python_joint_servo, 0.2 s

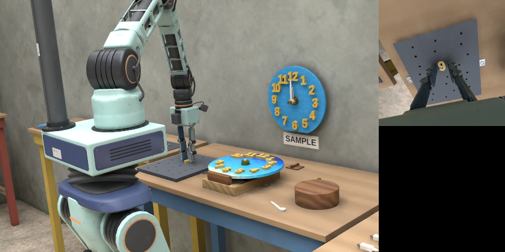R joints -30 53 4 97 -7 30 35, 456 279 35, -1 0 -100, 5 -100 0, 32. Torso joints 419. Base. Camera -623 -1126 535, 60 77 -21, 77 -63 -8
arm.servo_j([-0.523, 0.928, 0.073, 1.699, -0.114, 0.524, 0.615])
arm.gripper.move(0.032)
torso.move(0.419)
base.move(0.000, 0.000, 0.000)

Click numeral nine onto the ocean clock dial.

arm.servo_j([-0.524, 0.928, 0.073, 1.699, -0.114, 0.525, 0.615])
arm.gripper.move(0.000)
